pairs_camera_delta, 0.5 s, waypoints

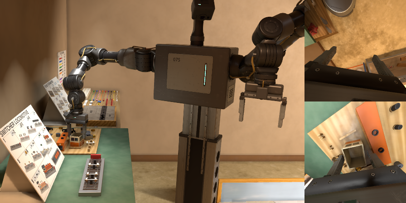R -403 182 1677, -4 98 21, -99 -7 15, 70. L 350 61 1015, -4 98 21, 89 13 -44, 110. Base. Camera 605, 4 -98 -21

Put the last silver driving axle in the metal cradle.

R: position x=+1 y=-37 z=-8 grip=-1 | L: position x=+0 y=+0 z=+0 | base forward=+0 left=+0 turn_left=+0.0
